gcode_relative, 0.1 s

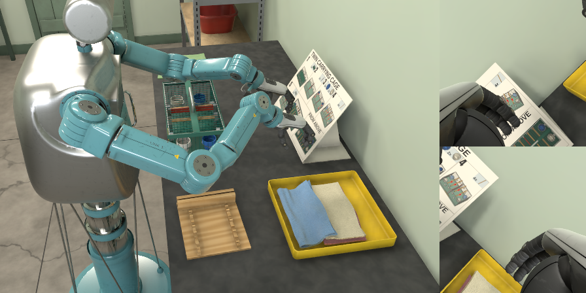R 644 -95 1026, 21 1 -98, 98 3 21, 43, tips 15 18 124, 21 76 125, 4 75 125. L 645 101 1024, 21 -1 -98, -98 4 -21, 42, tips 15 -18 124, 21 -75 126, 4 -75 125. Base. Camera 238 -1156 1855, 12 79 -60, 99 -16 -1

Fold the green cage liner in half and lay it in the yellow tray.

T1 G91 G1 X0.0 Y0.0 Z0.0 A0.0 B0.0 C0.0 S42.6
T2 G91 G1 X0.0 Y0.0 Z0.0 A0.0 B0.0 C0.0 S42.5
M100 (base) -1.1 26.6 -0.1
